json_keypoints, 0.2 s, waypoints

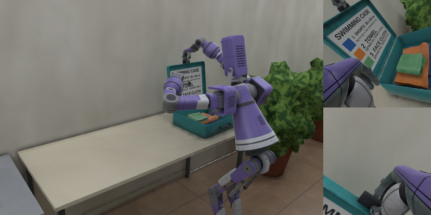R 722 -140 496, 17 0 -99, 98 3 17, 7, tips 15 37 122, 21 58 123, 4 60 123, -13 61 122. L 445 171 293, 6 -6 -100, -71 70 -9, 56, tips 15 -11 125, 21 -83 125, 4 -82 126, -13 -83 122. Base. Camera -1004 1525 922, 73 -60 -33, -63 -78 3
{"right": {"points": [701.4, -140.7, 614.4, 708.4, -140.5, 493.9, 735.3, -139.7, 498.5], "thumb": [15.1, 36.6, 122.0], "index": [21.0, 57.6, 123.0], "middle": [4.1, 60.2, 122.9], "ring": [-12.8, 60.6, 121.8]}, "left": {"points": [437.4, 178.8, 412.9, 417.7, 197.6, 290.0, 471.9, 144.6, 296.7], "thumb": [15.1, -11.4, 124.9], "index": [21.0, -82.7, 125.4], "middle": [3.5, -82.3, 125.5], "ring": [-12.9, -83.2, 121.8]}, "base": [0.0, 0.0, 0.000]}

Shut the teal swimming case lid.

{"right": {"points": [703.1, -141.3, 613.9, 714.0, -141.0, 493.9, 733.7, -140.5, 497.4], "thumb": [17.6, 55.4, 115.1], "index": [20.3, 49.0, 119.7], "middle": [4.1, 57.5, 121.8], "ring": [-12.8, 60.2, 121.8]}, "left": {"points": [438.4, 178.7, 412.6, 418.5, 197.5, 289.7, 472.8, 144.5, 296.4], "thumb": [15.4, -12.0, 124.9], "index": [21.0, -82.1, 125.4], "middle": [3.6, -82.5, 125.5], "ring": [-12.8, -83.1, 121.8]}, "base": [0.1, 0.0, 0.000]}
